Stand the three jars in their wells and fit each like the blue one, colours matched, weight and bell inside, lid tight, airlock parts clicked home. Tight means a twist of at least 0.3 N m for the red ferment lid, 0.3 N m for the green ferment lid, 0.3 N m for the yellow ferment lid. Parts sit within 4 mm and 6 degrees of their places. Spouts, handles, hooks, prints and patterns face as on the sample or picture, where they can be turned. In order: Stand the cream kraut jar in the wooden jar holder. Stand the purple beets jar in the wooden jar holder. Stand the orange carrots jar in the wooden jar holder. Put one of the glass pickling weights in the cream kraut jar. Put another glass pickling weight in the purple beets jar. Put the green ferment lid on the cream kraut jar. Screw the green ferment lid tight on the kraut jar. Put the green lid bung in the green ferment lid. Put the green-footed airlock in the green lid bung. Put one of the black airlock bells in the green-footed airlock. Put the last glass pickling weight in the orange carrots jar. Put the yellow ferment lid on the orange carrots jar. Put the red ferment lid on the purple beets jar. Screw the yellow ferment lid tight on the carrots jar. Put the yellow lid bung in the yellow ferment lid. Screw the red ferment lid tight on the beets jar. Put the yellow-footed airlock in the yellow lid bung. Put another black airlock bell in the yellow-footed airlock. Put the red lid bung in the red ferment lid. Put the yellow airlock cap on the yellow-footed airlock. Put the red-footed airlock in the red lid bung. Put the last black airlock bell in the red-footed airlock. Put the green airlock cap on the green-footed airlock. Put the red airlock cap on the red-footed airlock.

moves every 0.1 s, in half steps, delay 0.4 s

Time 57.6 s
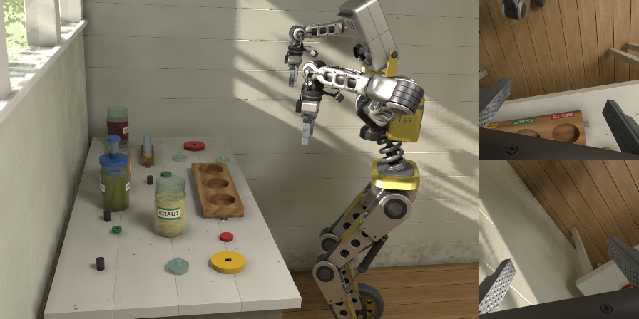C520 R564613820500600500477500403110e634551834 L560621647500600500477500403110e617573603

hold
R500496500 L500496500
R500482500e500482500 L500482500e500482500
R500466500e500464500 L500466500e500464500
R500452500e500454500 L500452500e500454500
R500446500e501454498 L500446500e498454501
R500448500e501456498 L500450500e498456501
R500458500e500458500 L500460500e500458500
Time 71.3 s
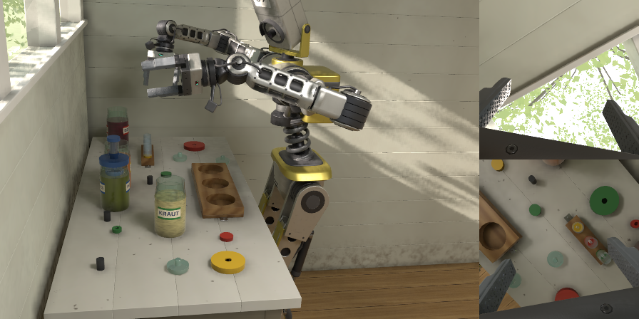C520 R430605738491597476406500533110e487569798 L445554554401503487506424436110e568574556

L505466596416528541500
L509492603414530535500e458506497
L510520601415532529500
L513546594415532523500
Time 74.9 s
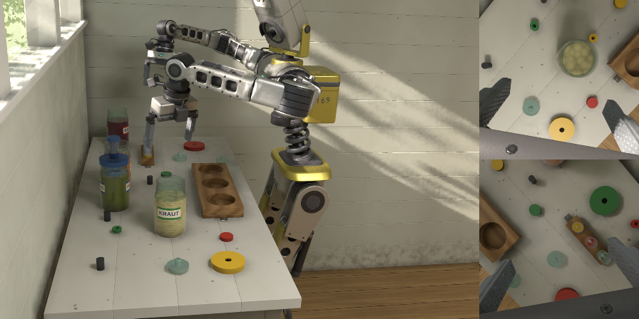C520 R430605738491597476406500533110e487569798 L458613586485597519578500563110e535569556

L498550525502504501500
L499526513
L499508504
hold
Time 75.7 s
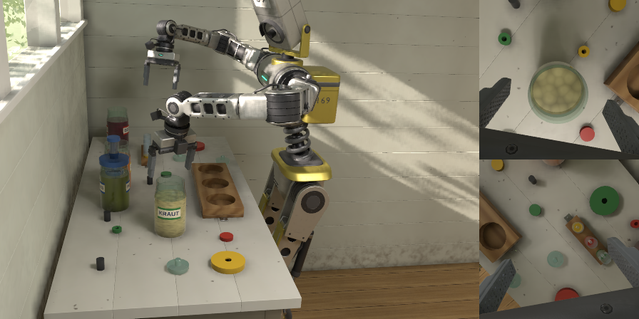C520 R430605738491597476406500533110e487569798 L456635600485597521580500560110e529572557

L500546500
L500530500
L500512500
hold
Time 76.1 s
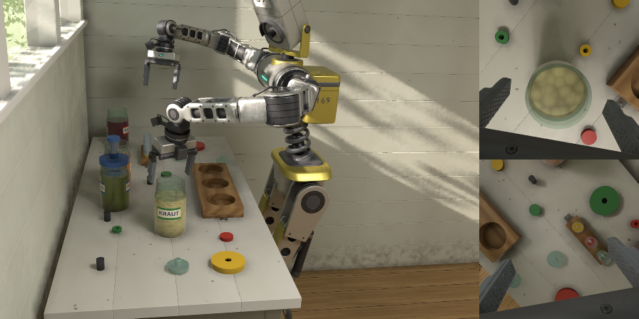C520 R430605738491597476406500533110e487569798 L457642600485597521580500560110e529574557

hold
L499500498500500500460
L500500500500500500460
L500502500500500500460
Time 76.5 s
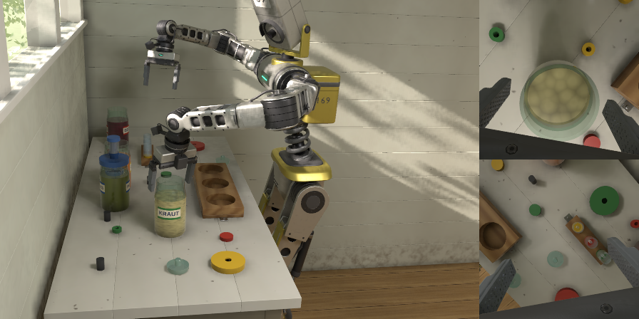C520 R430605738491597476406500533110e487569798 L457646600485597521580500560110e528575557

L498502499500498500490
L498502499500498500490
L498502499500500500490
hold
hold
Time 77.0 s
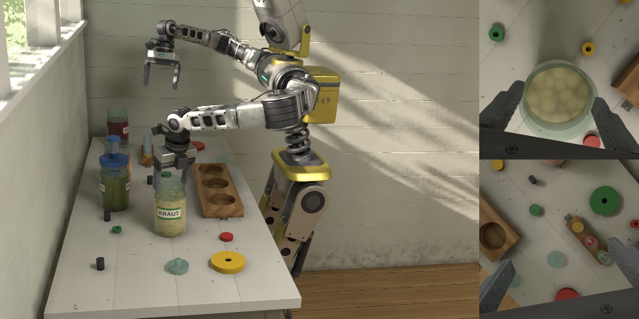C520 R430605738491597476406500533110e487569798 L457646600485597521580500560081e528575557

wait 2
R493504504498510501500 L499490498
R486508510496520501500 L500478500500502500500e504488499
R481510515496528501500 L499472502500508500500e502486499
R480510520495534503500 L498468509501516502500e497486503
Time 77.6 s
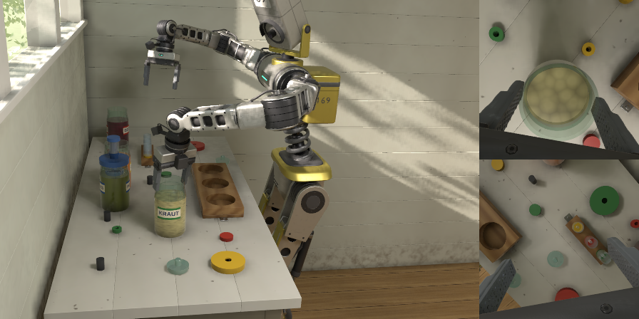C520 R430605738491597476406500533110e487569798 L457646600485597521580500560082e528576557

R477514521495536503500 L506462515501524502500
R475512521495536503500e510504508 L509454527501530502500
R475512521495536505500e510498508 L514450546501534502500
R475514523495536505500 L521454563501536502500
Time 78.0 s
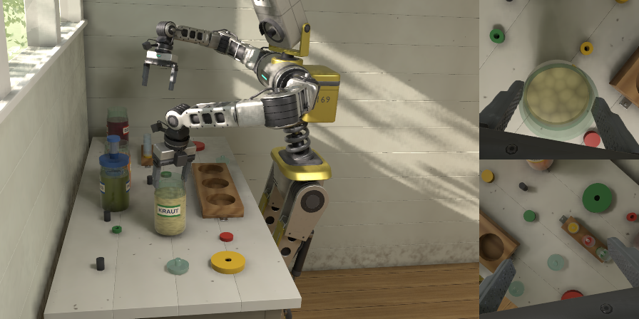C520 R426607740485596475414500551110e488570799 L457643601487597522584499555082e528574558

R472518526495536505500 L526456576500536500500
R470516527495536505500 L530458581500536500500
R468516529496536507500 L533464586500536500500
R467516532498536507500 L536472590501536502500
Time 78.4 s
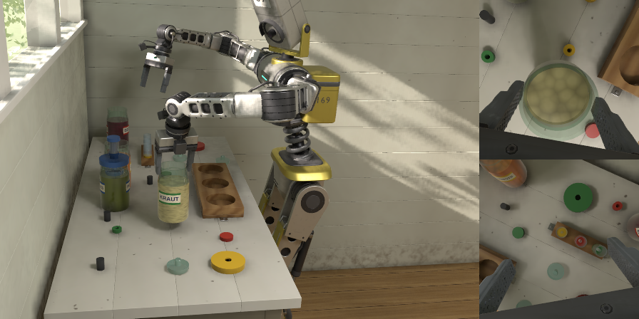C520 R420610745476594477430500572110e490571801 L460635609491597524594500533082e526570559

R466520534498536507500 L536480590502536499500
R464520535498536507500 L536484588502536499500
R458522538498536507500 L537490583500536500500
R456524543498536507500 L536494581500536500500
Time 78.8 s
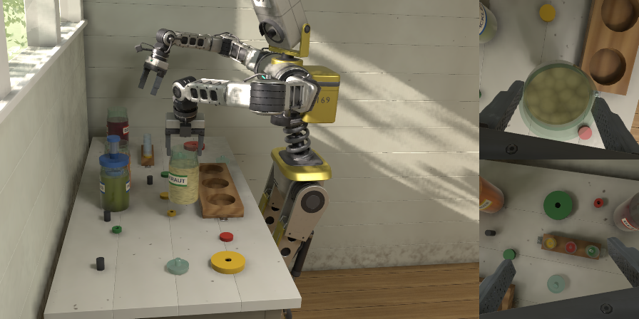C520 R413614751466592482452500588110e491573801 L467628627498597525600500507082e518567562

R453528548499536504500 L535500578500536500500
R448530553499536504500 L536502573500536500500e448490547
R441532559500536506500e475500484 L535504569502536499500e451492550
R438536564502538506500 L532506566502536499500e452496552
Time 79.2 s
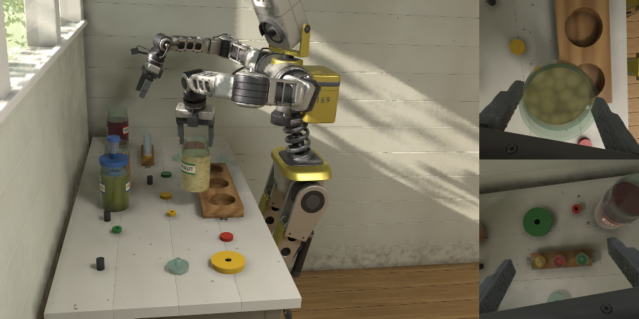C520 R405618759458590490477500597110e490574801 L474627646505597525598500480082e507565570

R434536569502538506500 L529508563500536500500e452502554
R436540569501536504500 L528508557500534500500e457504555
R440536564501536504500 L523506548500532500500e465508547
R450528553502534506500 L519504539500528500500e472504543
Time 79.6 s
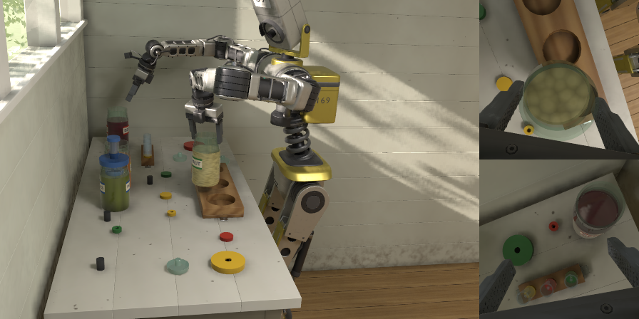C520 R392625771454589502505500600110e484574797 L482630661512597523589500454082e495564580

R466518536502528506500 L514500527500520500500e481502530
R481510524501520504500 L509498518502514499500e489500522
R490504511 L505496509502508499500e496496509
hold
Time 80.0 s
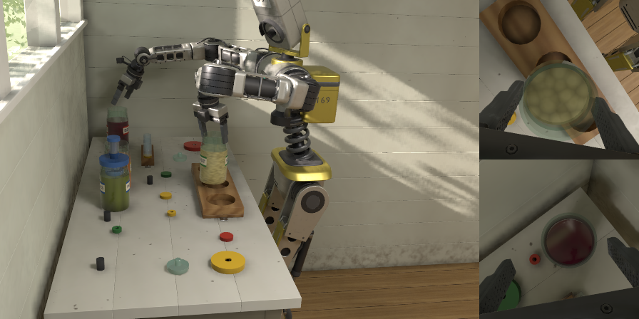C520 R379633785454588515531500595110e476577789 L487633672517597519575500434082e487565591

hold
hold
R502498499
R502502499500502500500
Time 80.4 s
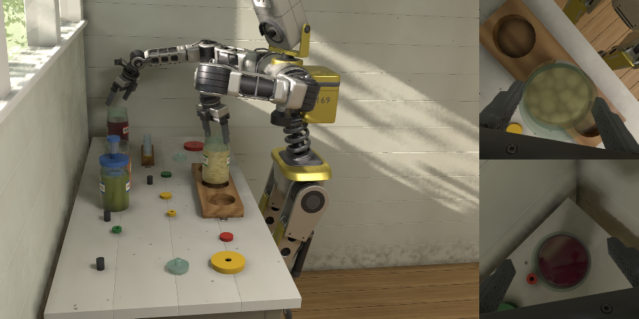C520 R377635788454587519539500592110e473578786 L488633674519597518571500429082e485565594

R501520498 L500504500
R501540496 L500514500
R501550498 L500520500
R500546500 L500520500
R500528500 L502520499
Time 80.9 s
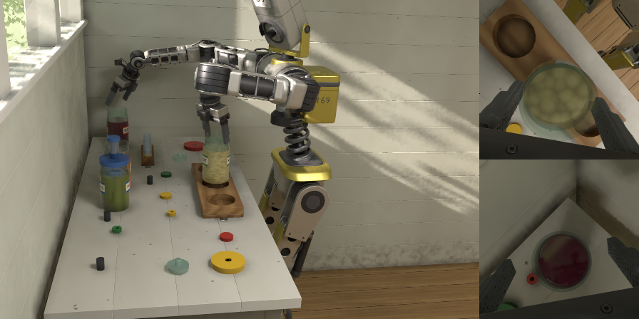C520 R377636787454587519540501592110e473578786 L488634674518597519571500429082e485566594

R500512500500500500460 L500518500
R502504499500500500460 L500516500
R502502499500500500460 L500510500
R500500500500500500490 L502502499
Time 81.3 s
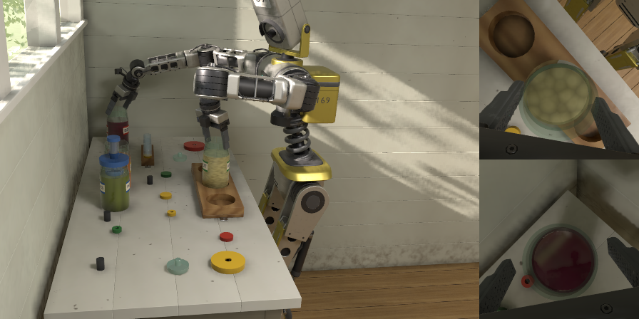C520 R377645787454587519540500592110e472582785 L488640674518597519571500430082e484569595

R500500500500500500490
R500500500500500500490
L500496500
hold
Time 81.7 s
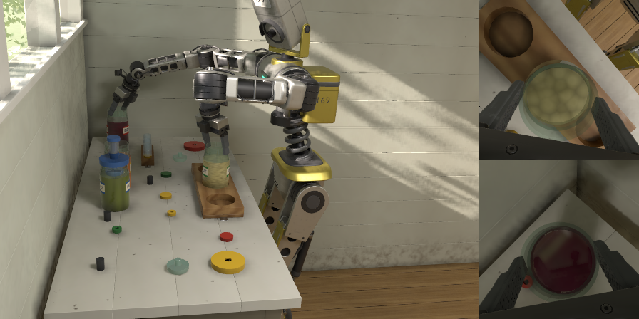C520 R377646787454587519540500592080e472582785 L488643675518597518571500430082e484571595

hold
hold
R500488500500498500500 L500502500500500500529
R502474499500496500500
R501460496500490500500
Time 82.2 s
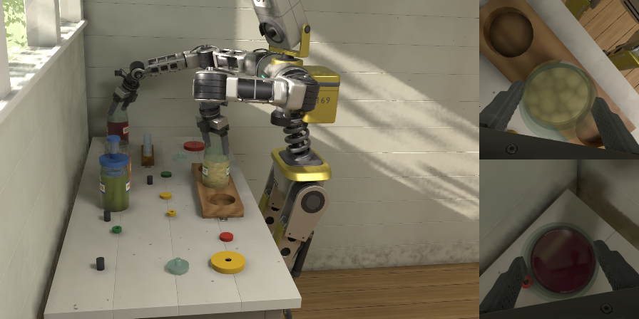C520 R377646787454587519540500592080e472582785 L488643675518597518571500429082e484571595

R499448490501482504500 L503498497
R503434481501474504500 L503486497
R509430473501468502500 L502474499
R514428461499464502500 L502466499
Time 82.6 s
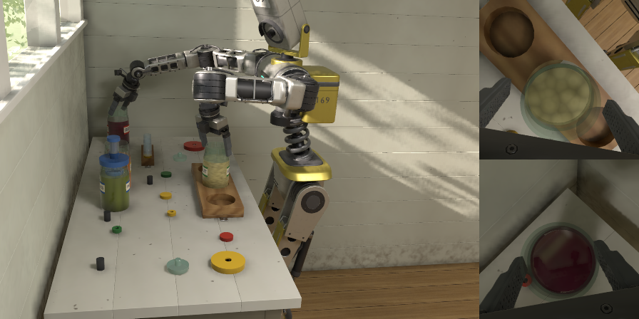C520 R377643787455587518536500593080e473581786 L488643675519597518571500429110e484571595

R518432450499462502500 L501464496
R521432440501460502500 L494470477
R526434433501460502500 L484476455502500499500
R530436428499462502500 L474480433503500497500
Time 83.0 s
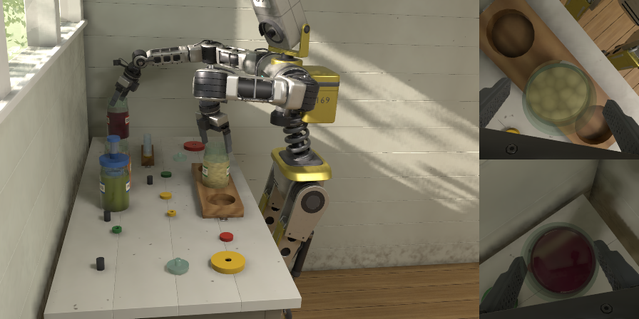C520 R379631782451587507515500599080e477577790 L488639675518597518571500429110e484569595

R533440423499462502500 L466482418503500495500e546504434
R536442418501462502500 L463488408503502495500e553502434
R539446415501462502500 L462492405503502497500
R543448412499462502500e502480499 L464496404
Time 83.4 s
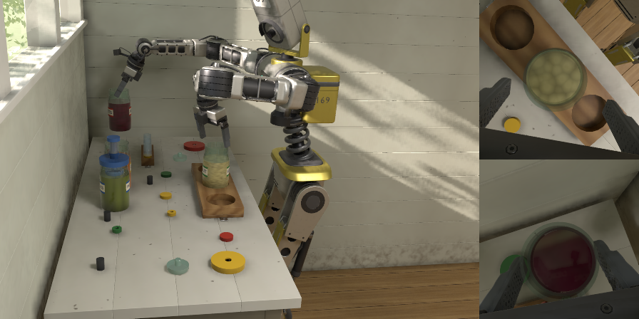C520 R384619768451587493486500599080e480574793 L484633666519596520571500429110e490567586

R546450407499462502500 L466500404
R549452406499462502500 L468502403
R551456404500460500500 L468504403499500502500
R552458401500460500500 L468504403497500503500
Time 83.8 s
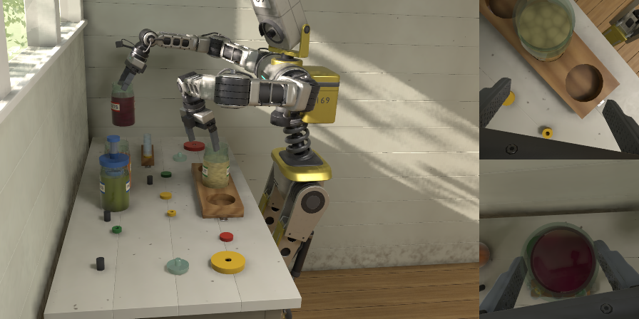C520 R392609750455587479458500591080e481571793 L476631646522595522570500429110e501569573

R554464401499462502500 L470504402
R559468402499462502500 L470506402497498503500e527500485
R559470403498462501500 L470508402497498503500
R560474401500462500500e478482471 L468508405497500503500
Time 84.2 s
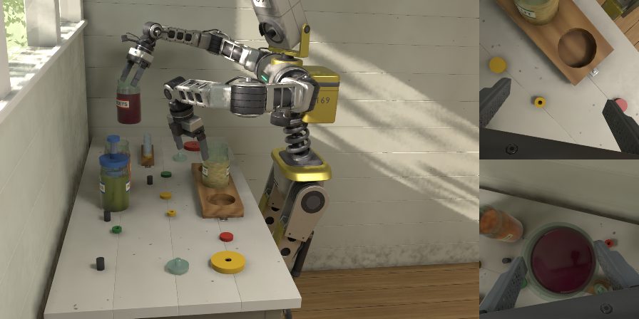C520 R402601730463587467434500575080e479568791 L469632626521595521570500429110e511572566

R563478402500462500500e477480467 L472510410497500503500
R565482404498462501500e477486467 L478510427
R566484406498462501500e473490460 L486508448
R568490407500460500500e472492456 L493504475498500501500
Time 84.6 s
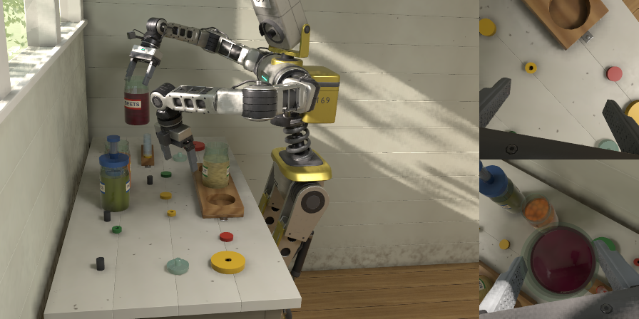C520 R415596709474587458415500553080e474566786 L462633605520596520571500429110e516572562

R569494411501460502500e473492453 L498502492
R572500414498462501500e475492453
R571504417498462501500
R571508419500462500500
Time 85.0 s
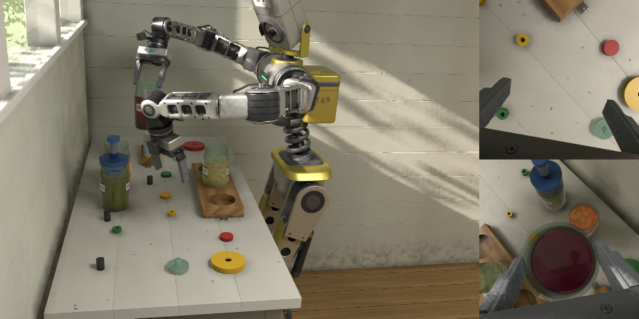C520 R429594688487587452404500527080e468563777 L459635593519596519571500429110e517573562

R571512423500462500500
R572516429498462501500
R571520433498462501500
R571524440500462500500
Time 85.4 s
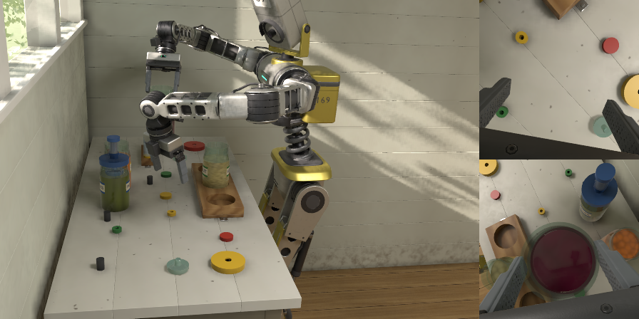C520 R444597670501587450400500498080e463563765 L459635593519597518571500429110e517573562

R568528445500462500500
R566532451500462500500
R565534456500462500500
R562538463499462498500
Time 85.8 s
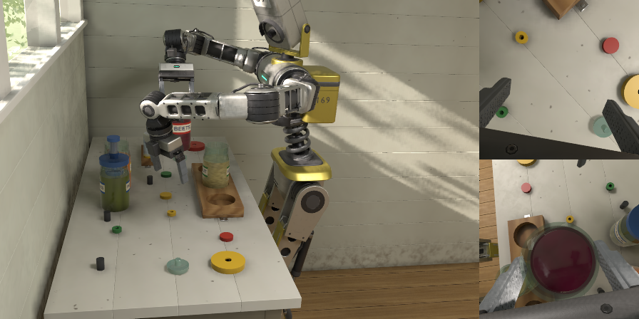C520 R459602655515587452405500470080e458565752 L459635593519597518571500429110e517573562

R560540469499462498500
R558540476500462500500e498522455
R553540482500460500500e500524454
R548538485500460500500e502526460
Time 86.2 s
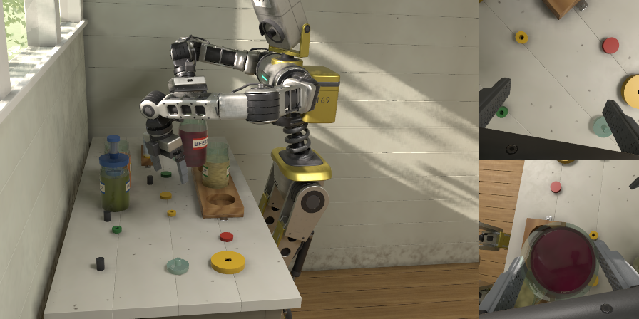C520 R473611645528587459417500444080e456571740 L459635593519597518571500429110e517573562

R543538491500462500500e503530464
R538534496500462500500e503526466
R533532499499462498500e506528467
R525528502499462498500e506522469
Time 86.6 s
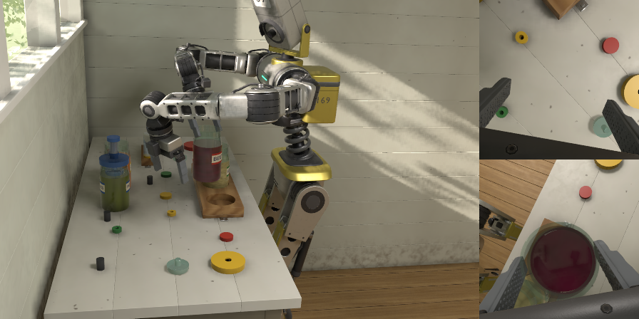C520 R484621640539587469437500422080e456577729 L459635593519597518571500429110e517573562

R519522503499462498500e507516471
R514514505500466500500
R510506506500470500500
R505500505498478501500
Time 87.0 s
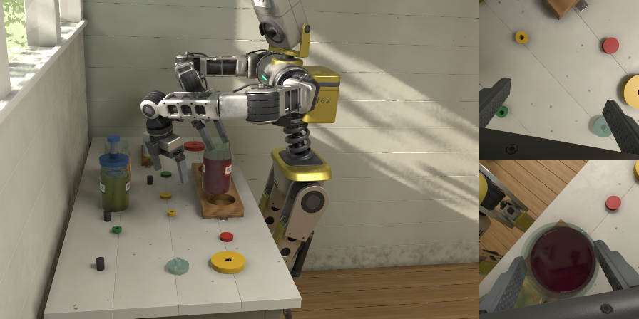C520 R492629640546587481461500408080e457583722 L459635593518597518571500429110e517573562

R503498503499484498500
hold
hold
R498492501498500501500
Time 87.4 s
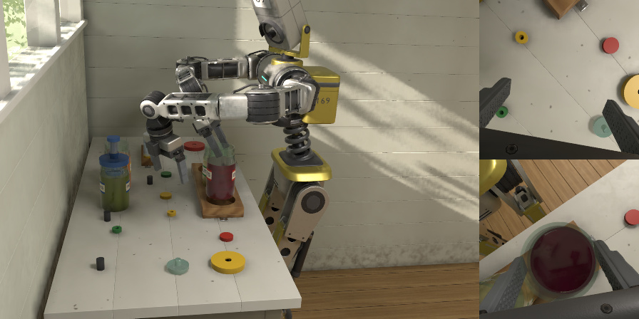C520 R494633641549587491483500402080e458585717 L459635593519597518571500429110e517574562

hold
hold
hold
R501504502
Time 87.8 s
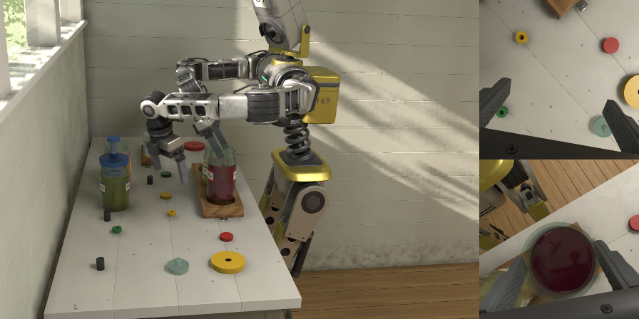C520 R494633641550587493486500401080e459585716 L459635593519597518571500429110e517574562

R503516503
R503522503
R501520502
R500520500
R500518500
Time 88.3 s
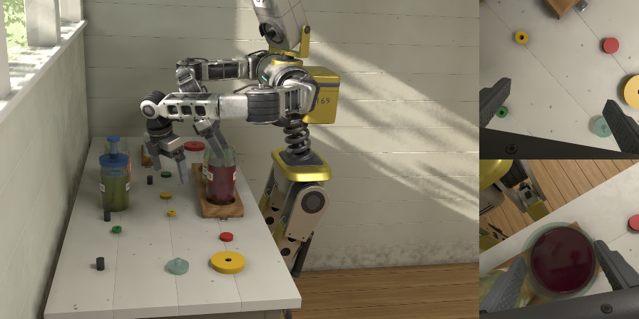C520 R494635641549587493486499401080e459586717 L459635593519597518571500429110e517574562

R500516500
R500512500
R500504500
R498496501
